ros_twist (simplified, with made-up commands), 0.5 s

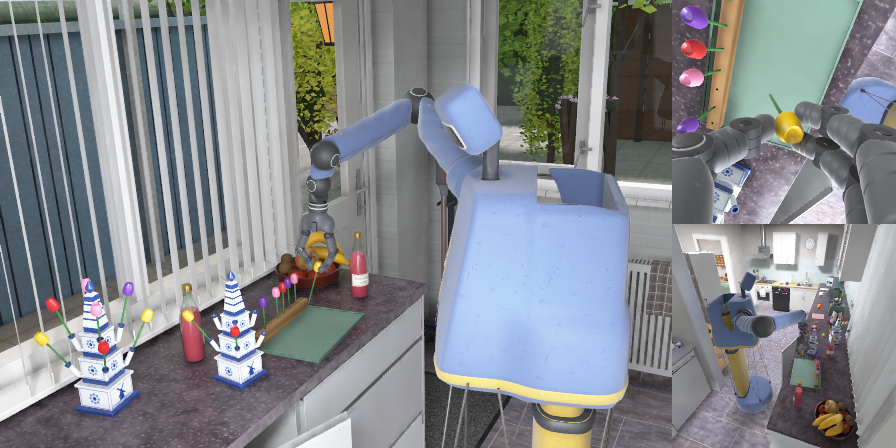R 609 -337 1187, 7 3 -100, -100 -6 -7, 14, tips 0 -18 176, 15 19 178, -15 18 178. Base. Camera -46 1626 1950, 27 -92 -29, -96 -27 -5

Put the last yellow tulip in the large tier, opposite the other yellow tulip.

twist: {linear: {x: -0.019, y: 0.223, z: 0.036}, angular: {x: 0.05, y: -0.26, z: 0.22}}
gripper: {position: 0.000}
thumb: {thumb_x: 0.000, thumb_y: 0.000, thumb_z: 0.000}
index: {index_x: 0.000, index_y: 0.000, index_z: 0.000}
middle: {middle_x: 0.000, middle_y: 0.000, middle_z: 0.000}
cmd_vel: {linear: {x: 0.000, y: 0.000}, angular: {z: 0.000}}
